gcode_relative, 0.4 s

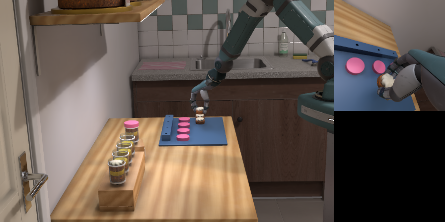R 279 -541 96, 0 -1 -100, 35 -94 1, 31, tips 16 23 124, 21 69 125, 4 69 125. Base. Camera 1238 1236 643, -40 -88 -26, -91 42 -3

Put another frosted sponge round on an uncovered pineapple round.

G91 G1 X74.0 Y63.3 Z16.8 A0.0 B0.3 C9.5 S15.9
